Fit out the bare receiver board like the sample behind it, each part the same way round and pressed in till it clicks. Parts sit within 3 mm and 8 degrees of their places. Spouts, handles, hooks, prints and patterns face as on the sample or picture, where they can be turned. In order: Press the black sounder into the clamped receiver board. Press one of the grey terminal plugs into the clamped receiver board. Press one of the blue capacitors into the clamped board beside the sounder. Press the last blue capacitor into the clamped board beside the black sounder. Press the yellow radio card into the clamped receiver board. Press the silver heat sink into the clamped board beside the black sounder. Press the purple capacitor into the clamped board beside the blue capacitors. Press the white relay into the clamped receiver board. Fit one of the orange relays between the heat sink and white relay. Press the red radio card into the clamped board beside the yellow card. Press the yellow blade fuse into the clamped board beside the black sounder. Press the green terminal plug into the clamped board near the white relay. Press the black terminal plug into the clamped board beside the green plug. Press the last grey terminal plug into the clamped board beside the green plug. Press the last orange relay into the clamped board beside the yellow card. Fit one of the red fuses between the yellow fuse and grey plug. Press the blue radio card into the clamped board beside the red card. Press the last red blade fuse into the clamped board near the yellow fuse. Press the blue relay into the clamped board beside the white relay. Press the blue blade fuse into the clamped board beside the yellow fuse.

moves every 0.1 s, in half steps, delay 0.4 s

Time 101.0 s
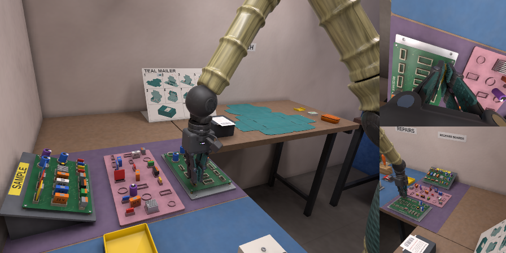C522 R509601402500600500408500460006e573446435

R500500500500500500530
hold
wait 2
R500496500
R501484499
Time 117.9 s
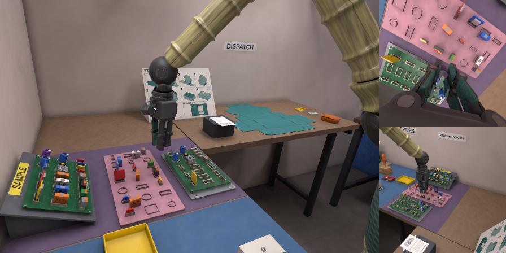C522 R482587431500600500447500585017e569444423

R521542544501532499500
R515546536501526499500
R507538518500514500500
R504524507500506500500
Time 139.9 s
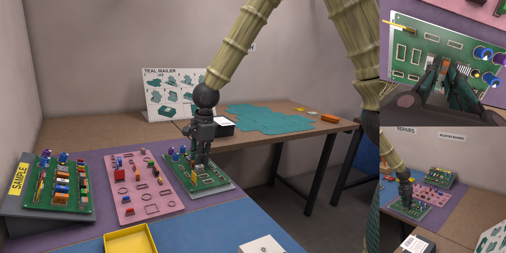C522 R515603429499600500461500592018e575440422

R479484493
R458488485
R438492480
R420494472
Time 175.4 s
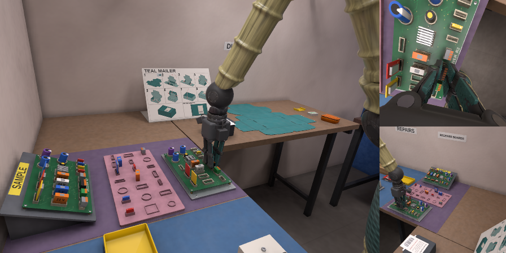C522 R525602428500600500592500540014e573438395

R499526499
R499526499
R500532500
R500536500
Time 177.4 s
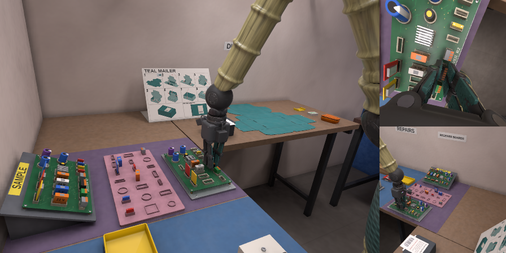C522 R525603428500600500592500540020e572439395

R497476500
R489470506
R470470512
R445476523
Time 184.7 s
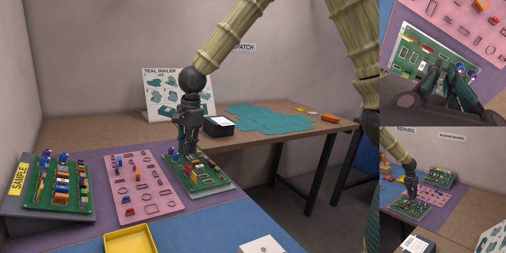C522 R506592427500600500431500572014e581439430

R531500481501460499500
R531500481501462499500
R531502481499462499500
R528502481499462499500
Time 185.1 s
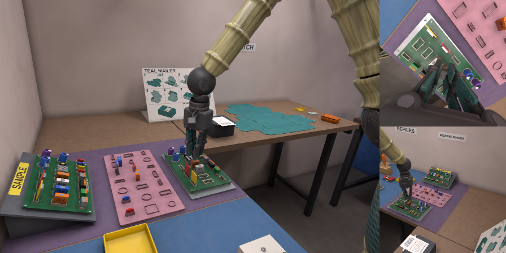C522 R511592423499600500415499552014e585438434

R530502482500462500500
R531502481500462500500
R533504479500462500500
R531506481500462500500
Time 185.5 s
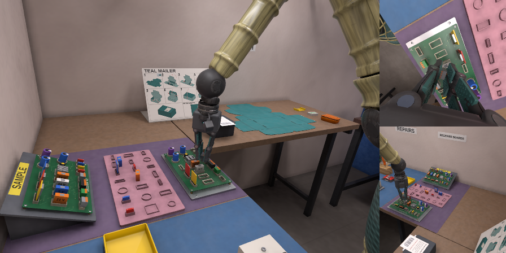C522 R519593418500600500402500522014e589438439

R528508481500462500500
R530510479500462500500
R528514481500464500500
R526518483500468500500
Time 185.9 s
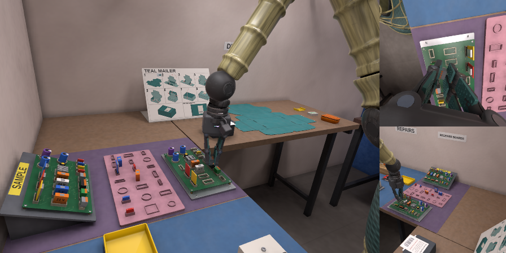C522 R525593415500600500400500497014e592438442

R517522489500476500500
R511524494499486499500
R506516497
hold
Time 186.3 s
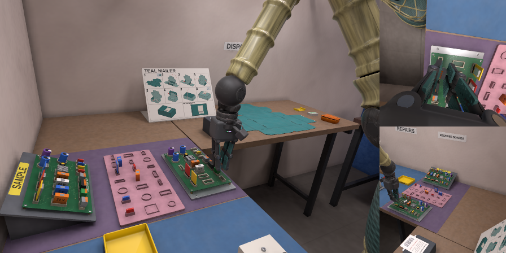C522 R531596411499600500405499469014e592439444

R501498499503500500500
hold
R499500499500500500500
hold
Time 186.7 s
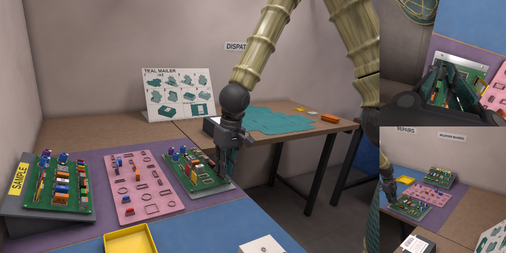C522 R533600410500600499408500461014e589441445

hold
hold
R500502497
R500506500
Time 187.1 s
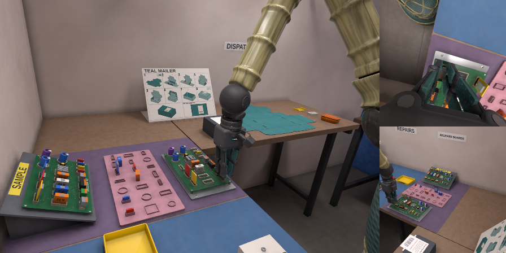C522 R533600409500600500408500461014e589440444

R500510500
R500510500
R501510499
R499512501
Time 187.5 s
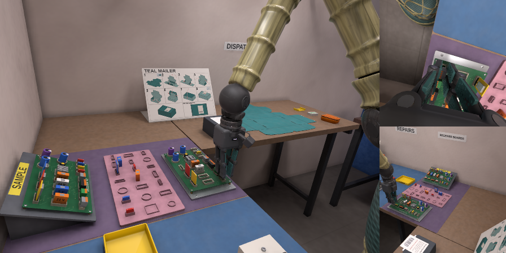C522 R533600409500600500408500461014e588441444

R499514501
R499516501
R499518501
R499518501
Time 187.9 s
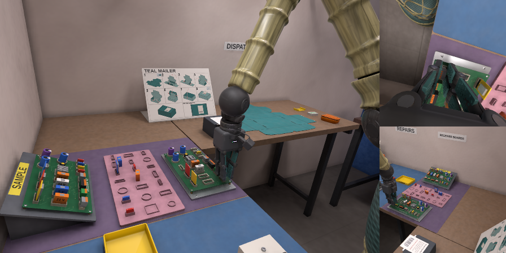C522 R533602409500600500408500461014e586441443

R499522501
R499526501
R499532501
R499536501
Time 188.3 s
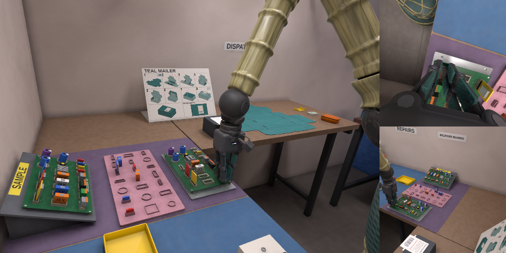C522 R533603409500600500408500461014e585442442

R499502501
hold
R499502501
hold
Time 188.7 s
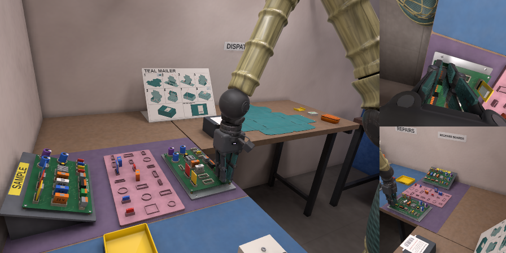C522 R533603409500600500408500461014e584441442

hold
hold
R500500500
hold
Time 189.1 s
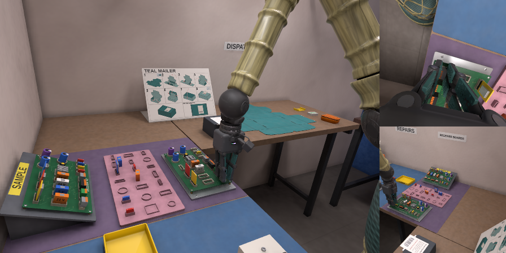C522 R533603409500600500408500461014e585442442

hold
hold
R500500500500500500510
hold
hold
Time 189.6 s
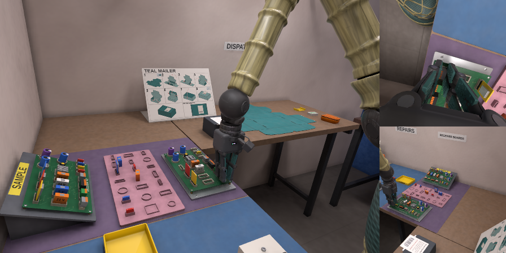C522 R533603409500600500408500461014e585441442

hold
R500494500
R500482500
R494468500
R483458500501502501500
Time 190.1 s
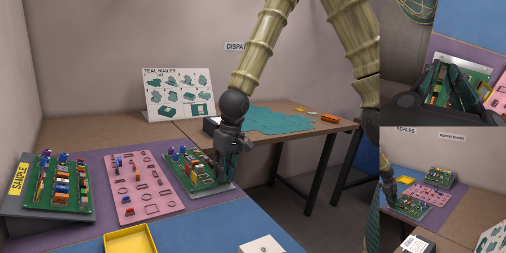C522 R533603410500600500408500461024e585442442

R462458501
R434466498500504500500
R411478500500508500500
R402488500500508500500
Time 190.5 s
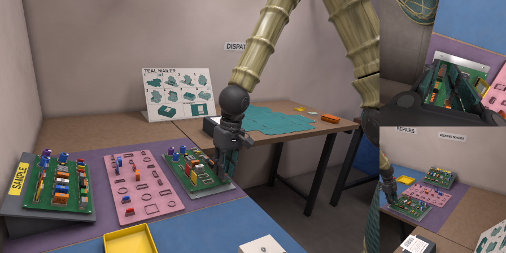C522 R532599410500600500408500461024e590440445

R400492500500508500500
R400498500500508500500
R400504503500508500500
R398510502499508501500
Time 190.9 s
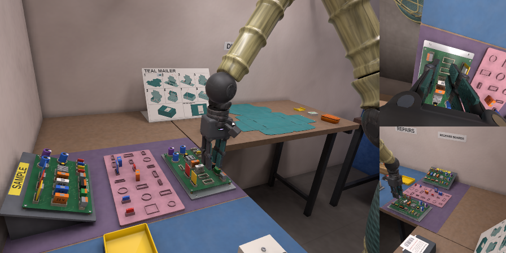C522 R517592410500600500406500465024e585443447

R400512500500508503500
R400516500500508503500
R402518500501508501500
R408520500501508501500
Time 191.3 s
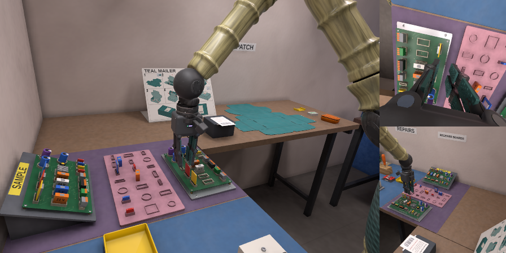C522 R495592410501600500404501470024e572451445

R424520502500506503500
R448516501500504503500
R472512500
hold
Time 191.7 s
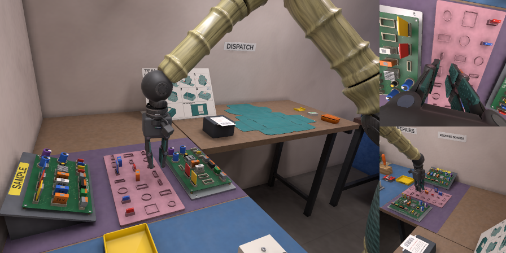C522 R474596411501600500403501476024e558461441

R499502499
R500498500
R500498500500502500500
hold
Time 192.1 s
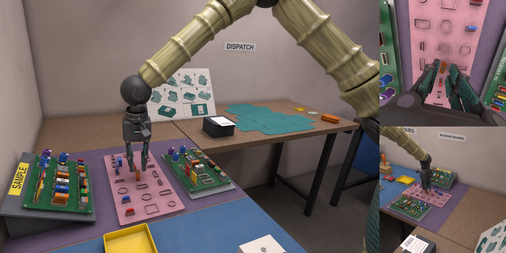C522 R463599411500600500402500479024e553465440

hold
R503512500
R506524500
R503530500
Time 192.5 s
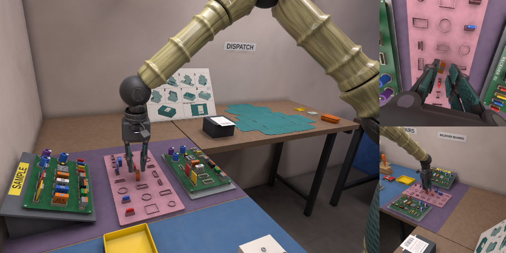C522 R463599411500600500402500480024e553465439

R500528500
R500522500
R501514499
R501506499
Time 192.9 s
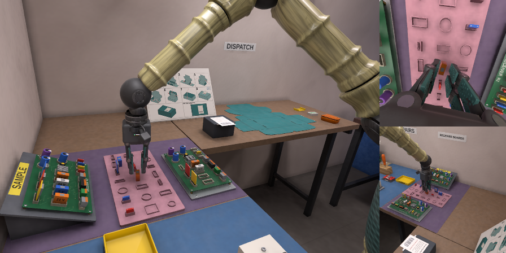C522 R464603411500600500402500480024e551467439

hold
hold
R500500500500500500476
hold
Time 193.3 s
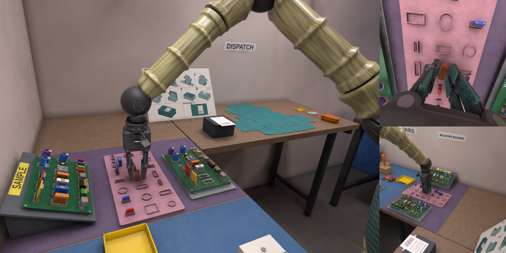C522 R464607411500600500402500480024e550468439

hold
hold
R499496499
R500486500
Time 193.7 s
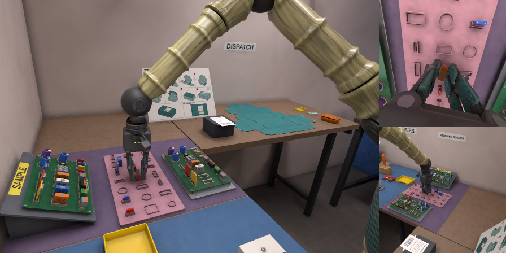C522 R464607411500600500402500480012e550468439

R501476499e513492510
R504470499499502501500
R510472499500506500500
R521474496500514500500
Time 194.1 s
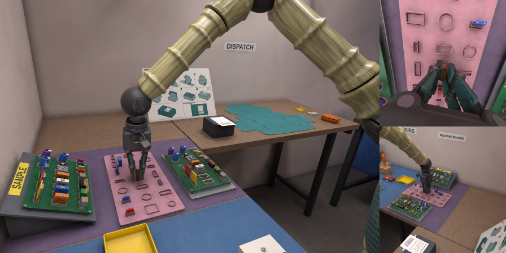C522 R464606411500600500402500480012e550468439

R534476495500522500500
R545476495500530500500
R554476495500538500500
R555478494500538497500
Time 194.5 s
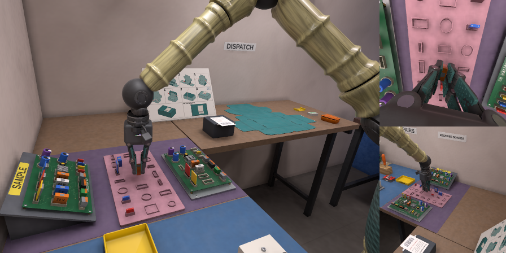C522 R466600411500600500401500485012e554464440

R557480492500538497500
R555482494500538500500
R555480494500538500500
R557480495499538499500
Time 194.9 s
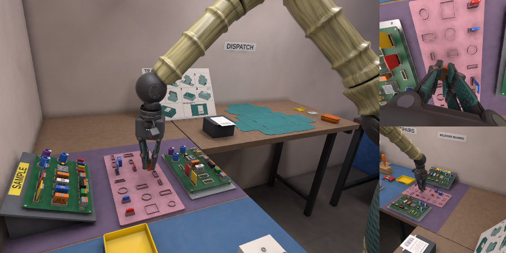C522 R477595410499600500401499511012e562454435

R555482494499538499500
R555486494501538499500
R555486494501538499500
R555488494500538500500
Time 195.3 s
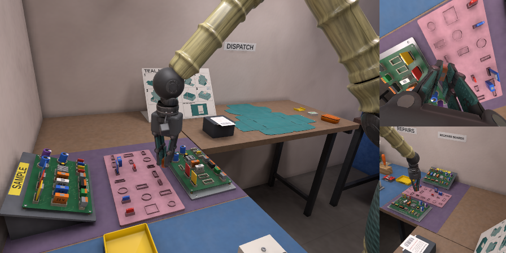C522 R489591408499600500408499539012e570445429

R555492494499538499500
R555498494499538499500
R555504494500538500500
R555516494500538500500
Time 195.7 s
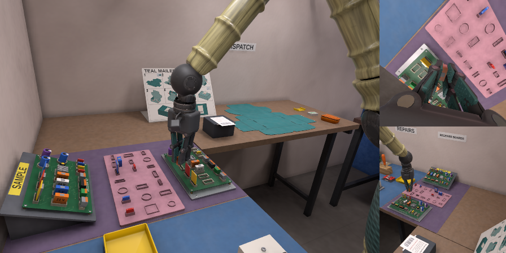C522 R503588407499600500425499566012e579438420

R552526493500536500500
R544540496500530497500
R533548496500522497500
R518544496500514500500
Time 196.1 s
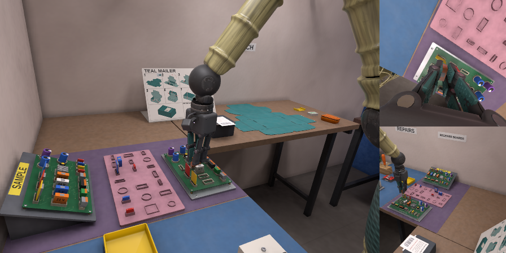C522 R513589406499600500444499583012e584433412

R507532499
R503516500
R500504500500500500500
hold
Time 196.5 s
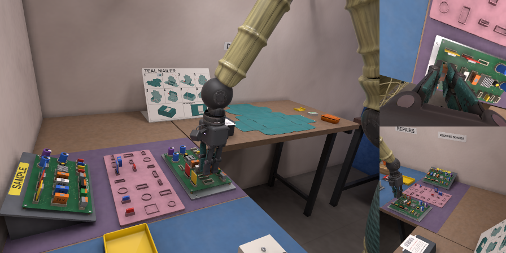C522 R520598405500600500460500592012e580435407

hold
R501500499
R501502499
R500506500
R500510500
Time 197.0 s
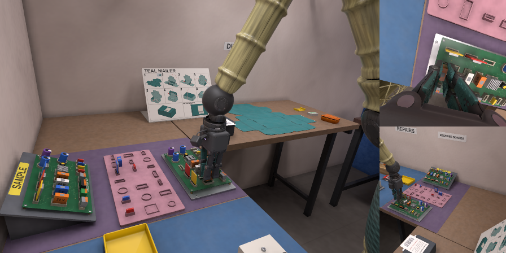C522 R521600405500600500461500592012e578436407

R500512500
R500510500
R500512500
R500518500
